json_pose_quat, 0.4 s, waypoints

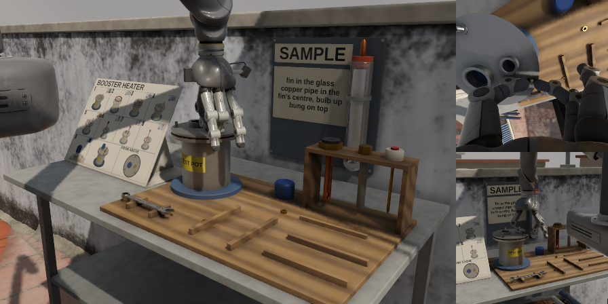R 605 157 180, 2 2 -100, -33 -94 -3, 9, tips 0 -18 159, 30 95 176, 0 14 161, -30 95 177. Base. Camera -30 -565 385, 67 70 -26, 72 -69 0
{"arm": {"position": [0.605, 0.157, 0.180], "rotation": [0.014, -0.986, 0.167, -0.010], "gripper": 0.009, "thumb": [0.000, -0.018, 0.159], "index": [0.030, 0.095, 0.176], "middle": [0.000, 0.014, 0.161], "ring": [-0.030, 0.095, 0.177]}, "base": [0.000, 0.000, 0.000]}

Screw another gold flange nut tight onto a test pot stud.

{"arm": {"gripper": 0.021, "thumb": [0.000, -0.023, 0.158], "index": [0.030, 0.114, 0.165], "middle": [0.000, 0.021, 0.161], "ring": [-0.030, 0.118, 0.163]}}
